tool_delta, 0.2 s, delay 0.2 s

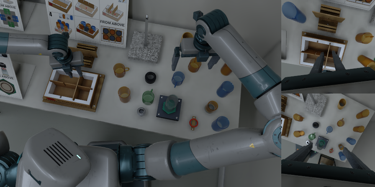R 202 820 391, 0 100 0, 100 0 6, 128. L -294 1024 445, 0 100 0, 99 0 15, 34. Base. Camera 1150, 1 95 32, 100 -1 0

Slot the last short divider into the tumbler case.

R500500500500500500500 L544503485500500462500 B500500500
